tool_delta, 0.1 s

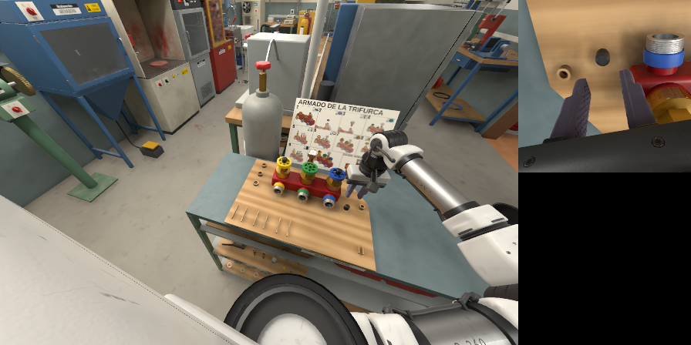R 340 499 371, 0 100 -1, -99 0 17, 31. Base. Camera 597, 0 72 69, 100 0 0

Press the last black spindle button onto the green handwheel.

R503498532500499499500 B500500500
